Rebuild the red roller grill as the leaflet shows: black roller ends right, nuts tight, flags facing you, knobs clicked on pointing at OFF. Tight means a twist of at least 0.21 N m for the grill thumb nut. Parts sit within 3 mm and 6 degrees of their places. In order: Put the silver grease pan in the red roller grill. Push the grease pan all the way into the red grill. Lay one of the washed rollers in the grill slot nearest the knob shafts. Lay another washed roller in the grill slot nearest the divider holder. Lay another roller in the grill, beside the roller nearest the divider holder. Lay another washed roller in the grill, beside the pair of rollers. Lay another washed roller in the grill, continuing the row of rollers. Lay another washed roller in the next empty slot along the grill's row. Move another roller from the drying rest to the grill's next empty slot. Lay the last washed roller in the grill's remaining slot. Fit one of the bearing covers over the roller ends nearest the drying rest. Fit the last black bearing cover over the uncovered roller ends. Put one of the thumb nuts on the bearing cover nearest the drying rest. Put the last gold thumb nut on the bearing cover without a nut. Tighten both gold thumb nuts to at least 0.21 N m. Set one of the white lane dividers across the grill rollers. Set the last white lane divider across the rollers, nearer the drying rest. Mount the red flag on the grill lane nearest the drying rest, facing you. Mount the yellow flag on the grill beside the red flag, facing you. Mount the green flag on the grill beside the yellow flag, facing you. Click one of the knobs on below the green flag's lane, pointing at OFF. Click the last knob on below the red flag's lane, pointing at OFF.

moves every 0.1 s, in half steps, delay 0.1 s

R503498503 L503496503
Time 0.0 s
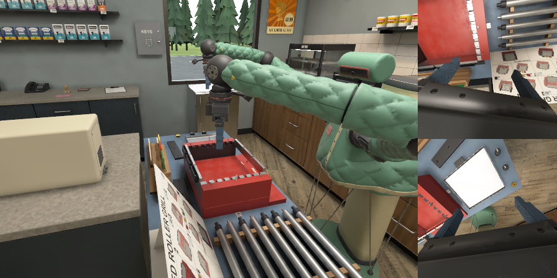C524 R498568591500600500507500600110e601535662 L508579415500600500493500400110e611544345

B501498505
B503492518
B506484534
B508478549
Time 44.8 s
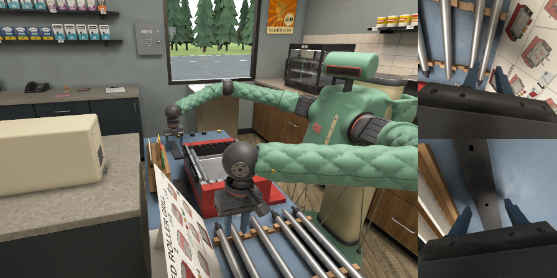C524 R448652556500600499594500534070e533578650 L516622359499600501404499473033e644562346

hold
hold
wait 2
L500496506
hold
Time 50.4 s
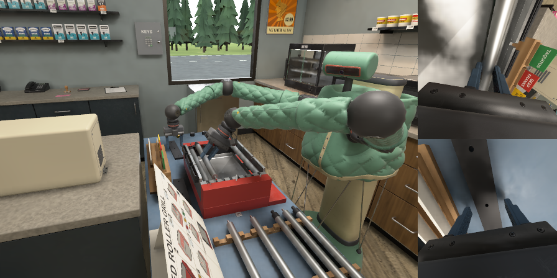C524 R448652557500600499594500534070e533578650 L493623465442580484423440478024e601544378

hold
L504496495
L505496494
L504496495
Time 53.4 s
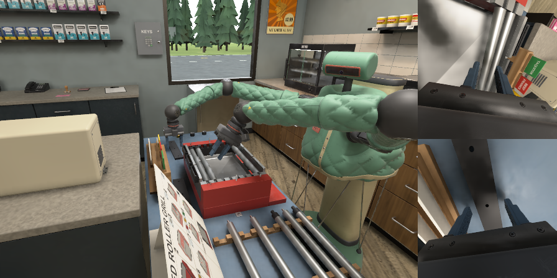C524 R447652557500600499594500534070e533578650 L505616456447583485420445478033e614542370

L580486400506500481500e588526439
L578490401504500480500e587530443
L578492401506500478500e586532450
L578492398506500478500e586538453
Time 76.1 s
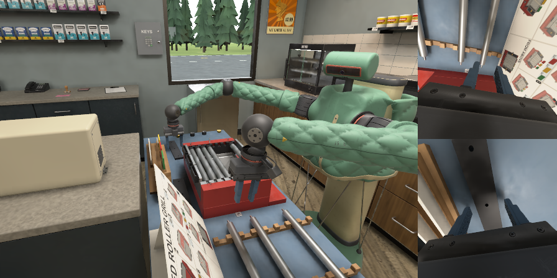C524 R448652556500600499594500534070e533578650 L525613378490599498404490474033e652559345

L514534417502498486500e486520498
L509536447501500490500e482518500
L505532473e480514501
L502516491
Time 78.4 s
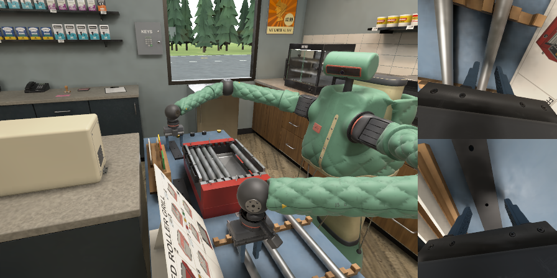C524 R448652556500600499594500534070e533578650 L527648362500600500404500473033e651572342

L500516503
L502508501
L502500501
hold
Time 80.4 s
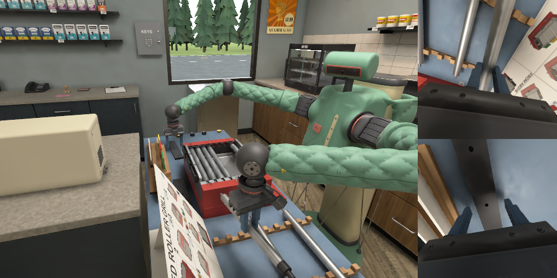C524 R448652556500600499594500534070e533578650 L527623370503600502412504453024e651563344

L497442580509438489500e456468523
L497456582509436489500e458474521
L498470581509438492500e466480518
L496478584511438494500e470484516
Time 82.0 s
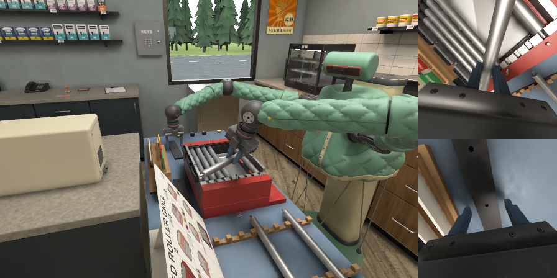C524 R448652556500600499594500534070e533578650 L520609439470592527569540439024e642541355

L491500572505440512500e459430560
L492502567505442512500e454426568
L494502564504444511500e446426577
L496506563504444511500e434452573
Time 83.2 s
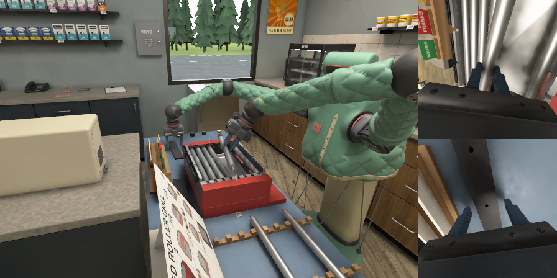C524 R448652557500600499594500534070e533578650 L516613467446584493583555509024e621520379

L501506508500490503500e443638453
L501506511500492503500e443642461
L501508511500494503500e447640472
L502506504500492503500e454644476
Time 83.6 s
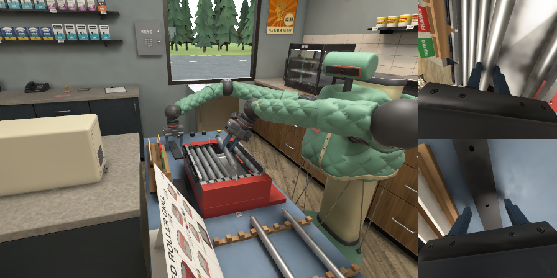C524 R447652556500600499594500534070e533578649 L516615469445583490582556514024e611547369

L503506500500492503500e462632486
L502508501500494503500e466612497
L500508506500494503500e468598504
L502508507500492503500e468594509
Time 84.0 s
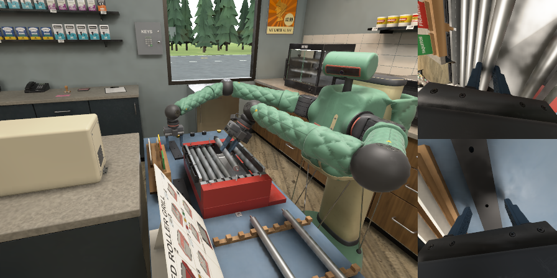C524 R447652557500600499594500534070e533578650 L515617470445582487580557519024e603573365

L503516503499494502500e475594507
L501524498e486572504
L503522500e493540505
L503510500e495516503
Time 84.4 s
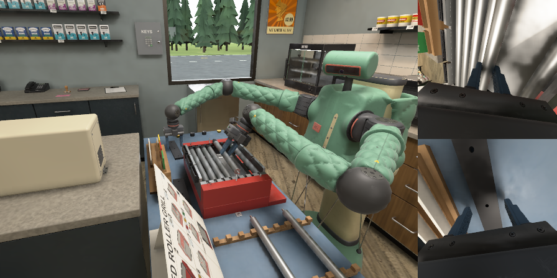C524 R447652557500600499594500534070e533578650 L515622471445582484579557521024e599590366

Le496506505
L503492500502498501500
hold
L501492498500500500500
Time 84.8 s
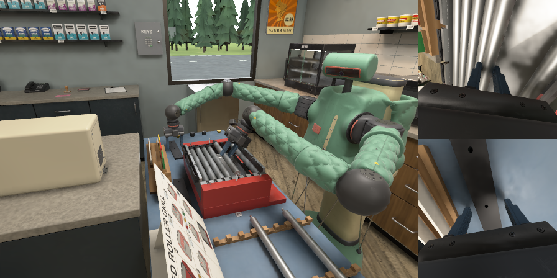C524 R448653557500600499594500534070e534579650 L515623471445582484579557522024e599592366

L501504498
L503514497
L503520497
L501520498502500501500
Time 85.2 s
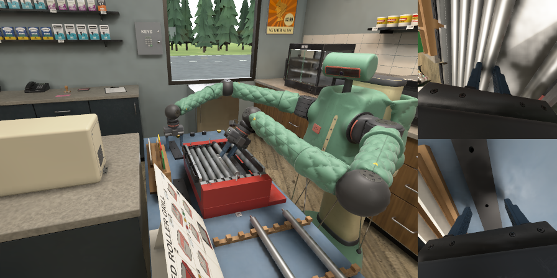C524 R448652557500600499594500534070e533579650 L515625470445582484579557522024e599592366

L501514498
hold
hold
hold
hold
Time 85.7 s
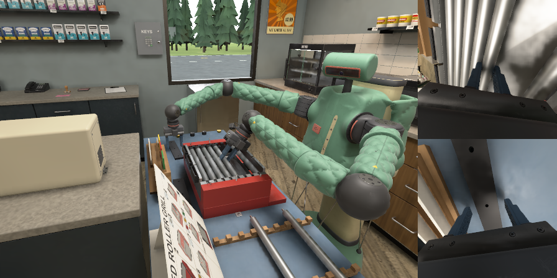C524 R448652557500600499594500534070e533579650 L515628470445582485579557522024e599595366

hold
L504498495
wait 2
L503496500500498500510
L503496500500498500505
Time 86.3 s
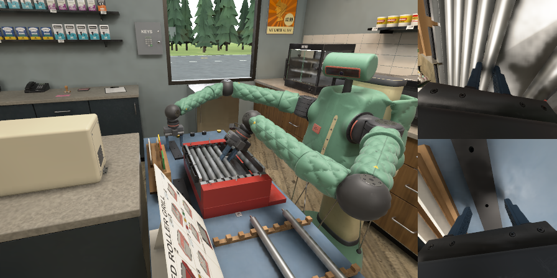C524 R448652557500600499594500534070e533579650 L515628470445582485579557522024e600595366

L503496500500500500500
hold
L503498497
hold
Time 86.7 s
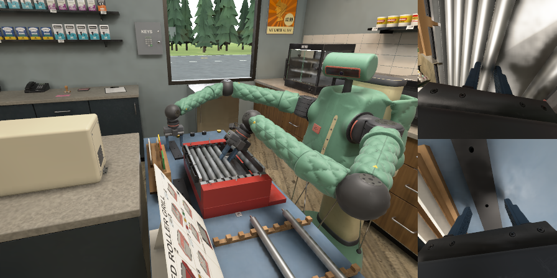C524 R448652557500600499594500534070e533579650 L515628470445582484579557523029e599595366

hold
L504494501
L513478503e497508500
Re492502485 L521462503e499504502
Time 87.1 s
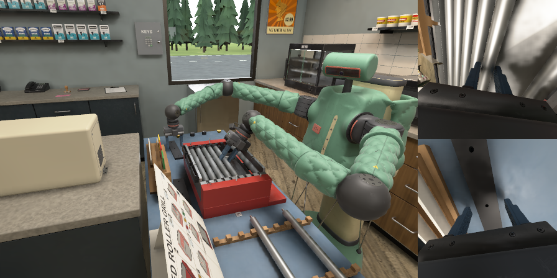C524 R447652557500600499594500534070e533579650 L515628470445582484579557523029e599595366

L525460495501500498500
L523468483501500496504
L521474455502500494500
L525482426504500490500
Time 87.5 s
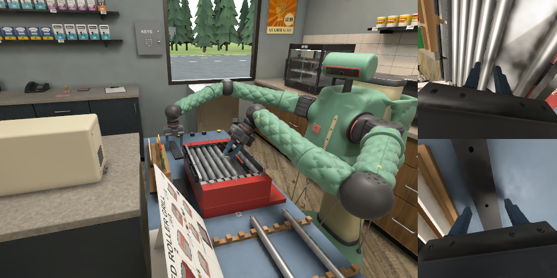C524 R448652557500600499594500534070e533578650 L520620469446583485580556523029e601593364

L529482400504500483500e576498449
L533478386506500481500e588496444
Re489508485 L536478377506500481500e596502448
L537478376507500480500e589502456
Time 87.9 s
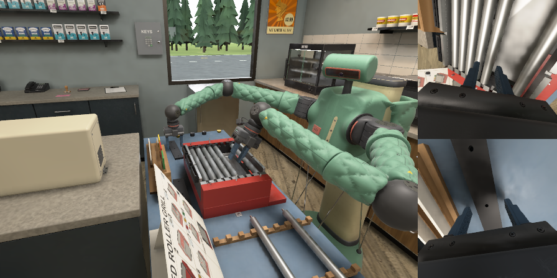C524 R448652556500600499594500534070e534579650 L524617452454588487584548524033e618592353

L537486378506500478500e583506463
L534482379504500480500e579504468
L537484376504500480500e573506474
L536486377506500478500e567500478
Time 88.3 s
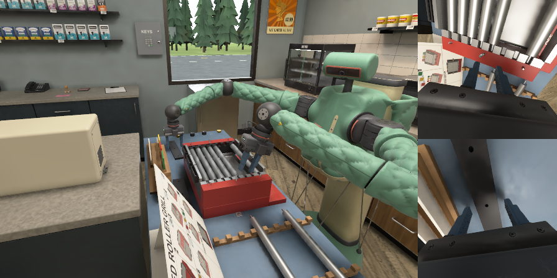C524 R448652557500600499594500534070e533579650 L533613422469595492591532526033e639592343

L536490377506500478500
L537494378504500480500
L536502380504500480500
L535510384504500480500
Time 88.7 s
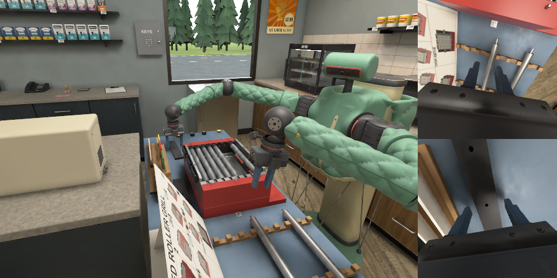C524 R448652556500600499594500534070e533579650 L540611394485599496595516526033e655592338

L533524396504500483500e531504495
L527534412502500486500
L518538446499500492500
L508536478501500496500
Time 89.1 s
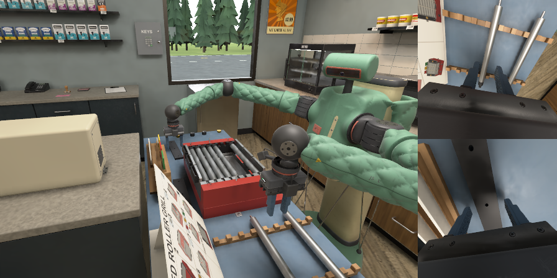C524 R448652556500600499594500534070e533580650 L546616373497600500596503527033e666594337

L502520494
hold
hold
hold
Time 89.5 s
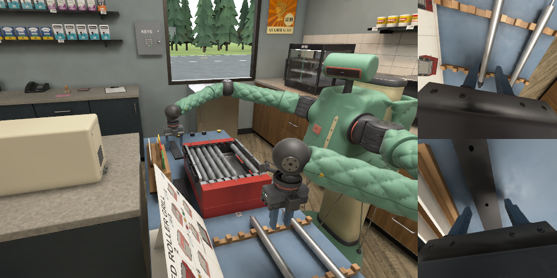C524 R448652556500600499594500534070e533579650 L548623367500600501596500527033e667596336

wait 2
L500496506
hold
L500496506
hold
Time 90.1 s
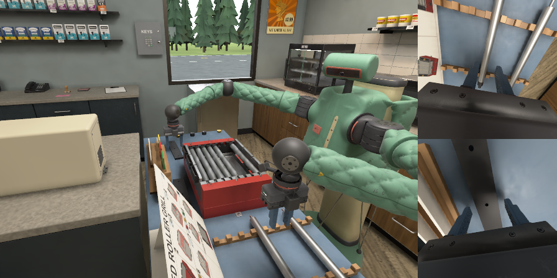C524 R448652556500600499594500534070e533579650 L548622368500600501596500527033e667596336

hold
L503522503
L503550503
L503578503499498502500
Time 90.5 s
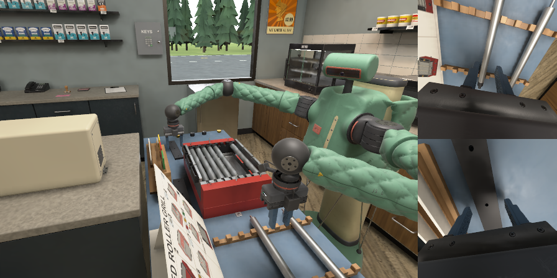C524 R448652556500600499594500534070e533579650 L548623368500600501596500527033e667596336

L503590503
L504582501e500520500
L504560501
L503536503
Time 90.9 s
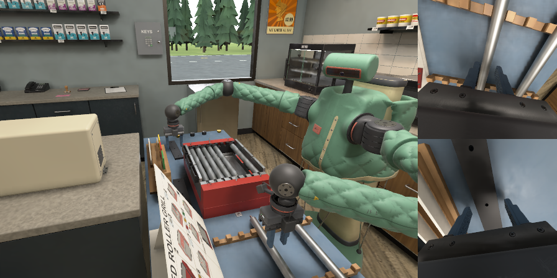C524 R448652556500600499594500534070e533579650 L548641368500600500596500527033e670601336

L500524503
L500520503
L502518501
L502510501
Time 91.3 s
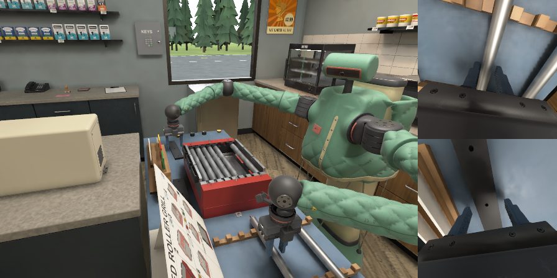C524 R448652556500600499594500534070e533579650 L548650368499600500596501527033e671603336

hold
hold
L502494501498500499467
L502496501
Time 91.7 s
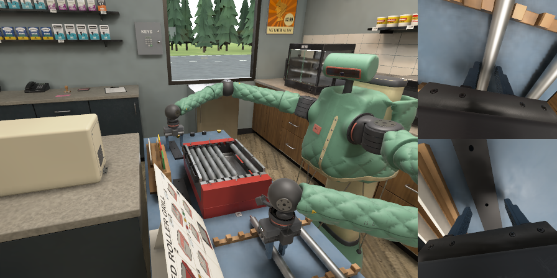C524 R448652556500600499594500534070e533579650 L548652368499600500596501527033e671603336

L500496503500500500500
hold
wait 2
L503476503
L502450504
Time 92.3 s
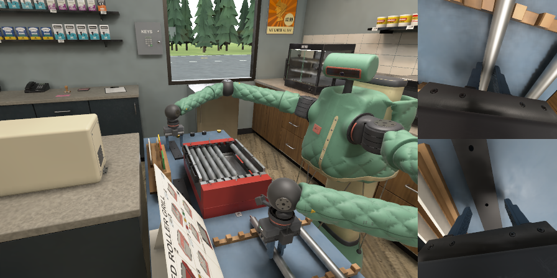C524 R448652556500600499594500534070e533579650 L548652368500600500596500527024e670603336

L500420506500504500500
L499402513500508497500e472474502
L498388527501520496500
L494390543501536493500
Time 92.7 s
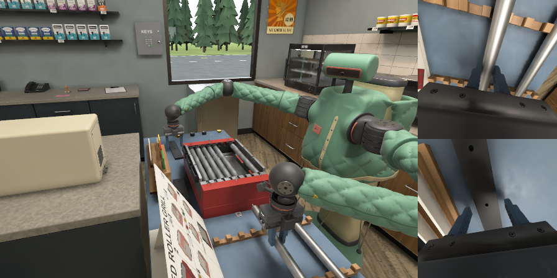C524 R448652556500600499594500534070e533579650 L548637369500600500597500525024e669599336

L491404559499550492500
L488418572499560489500
L488440575498562487500e420468518
L488456575496562489500e432440520
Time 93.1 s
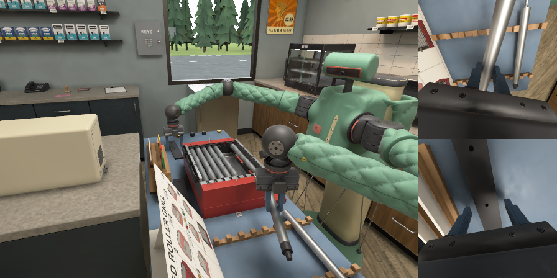C524 R448652556500600499594500534070e533579650 L546618379505600499600495495024e657594338

L488468575496562489500e438428523
L488474575495562490500e438420528
L488482572494562492500e444418531
L488486572492564491500e446414535
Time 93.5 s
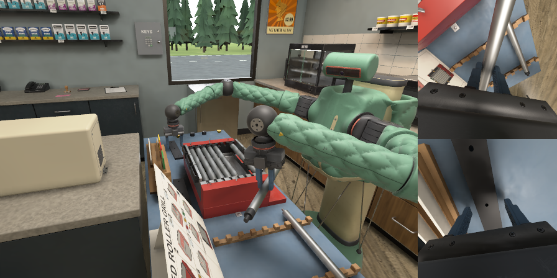C524 R448652556500600499594500534070e533579650 L543610397513599491582484445024e645579342

L486490570491564492500e440430538
L484492571490562494500e442436539
L484496571490562496500e443444541
L484494571490562496500e443460538
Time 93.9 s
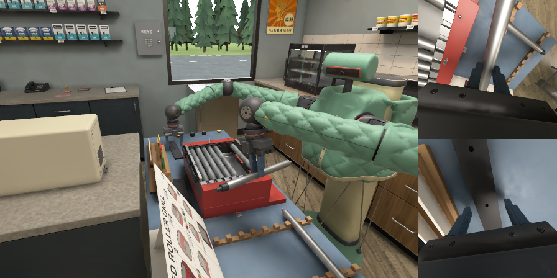C524 R448652557500600499594500534070e533579650 L540609410512597480551476417024e636562350

L485494569490562496500
L484494571489562498500
L482496572489564501500
L479496572489564504500e450488533
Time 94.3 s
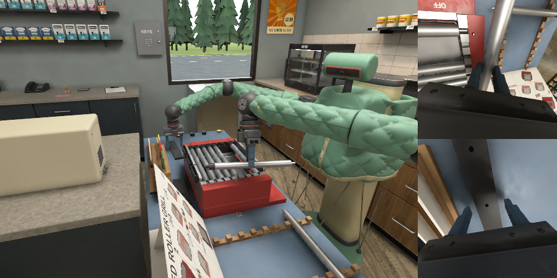C524 R448652557500600499594500534070e533579650 L536608427501594467501467406024e625555357

L479496572489562504500e454488531
L481496574489562504500e455494530
L481500574490562505500e459500525
L480502575492562509500e465502522
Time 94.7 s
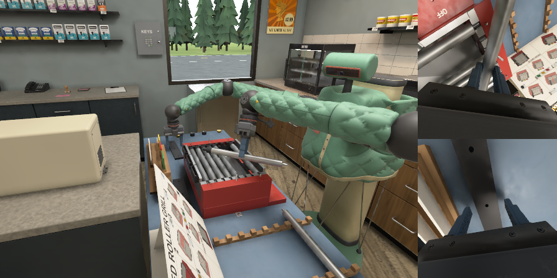C524 R448652557500600499594500534070e533579650 L531608444481591463458459419024e617552363

L480506575492562509500e466510518
L481512574493562508500e464532511
L482516569495558509500e467540508
L486522562496550510500e473534506
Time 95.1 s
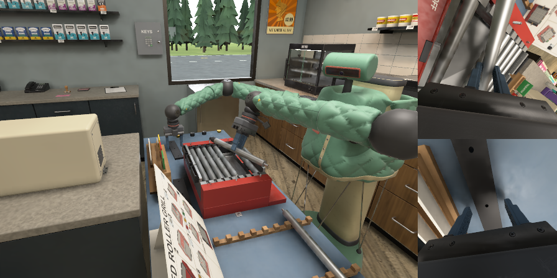C524 R448652557500600499594500534070e533579650 L526610461460587472428451450024e610553367

L491530550498540509500e478530504
L495536536500528506500
L498536517500514503500
L500534506502506501500
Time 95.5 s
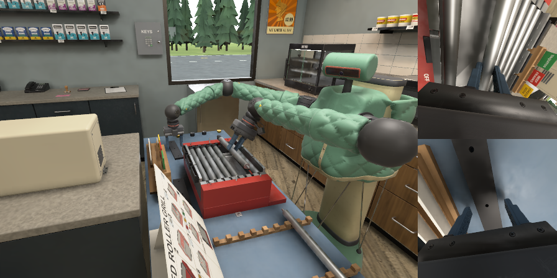C524 R447652557500600499594500534070e533579650 L523617472448584484420446475024e606558368

L503520500
hold
hold
hold
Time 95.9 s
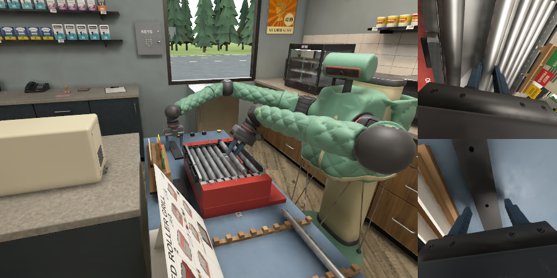C524 R447652557500600499594500534070e533579650 L523623473448584486419446477024e605562368

hold
L501496498
L501496496
L502498494
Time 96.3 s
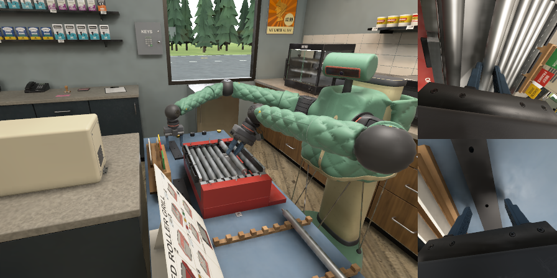C524 R447652557500600499594500534070e533579650 L522622473448584486419446477024e605562368

hold
hold
L503506497
L503516497
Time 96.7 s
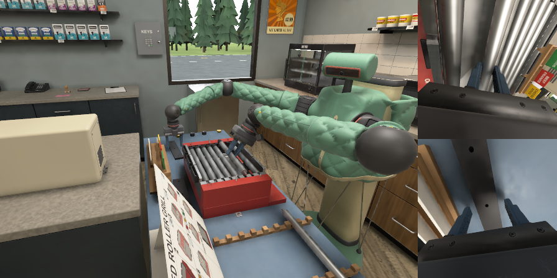C524 R448652557500600499594500534070e533579650 L522623472448584486419446477024e605562367

L503520497
L501516498
L503510500
hold
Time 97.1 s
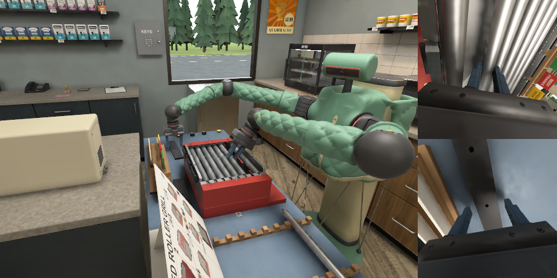C524 R447652557500600499594500534070e533579650 L522627472448584486419446477024e605565367

hold
hold
L503496497500500500510
L501496498500500500505
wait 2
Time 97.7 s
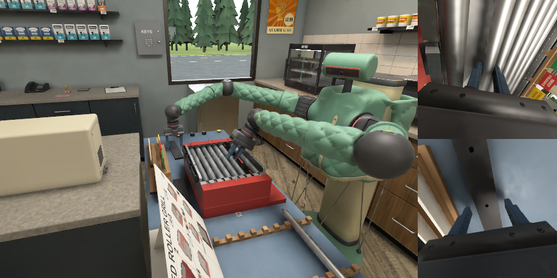C524 R448652557500600499594500534070e533579650 L522628472448584486419446477027e604565367

hold
hold
hold
L504498498
